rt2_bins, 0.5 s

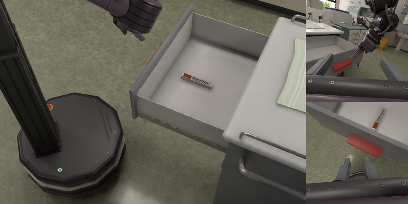R 371 -109 902, 47 -9 -88, -24 -97 -3, 30. L 383 71 993, -8 -99 -7, -99 7 10, 110. Camera 133 -1082 1834, 16 58 -80, 95 -30 -3

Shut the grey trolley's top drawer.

0 130 127 64 119 112 149 186 128 128 128 128 128 128 0
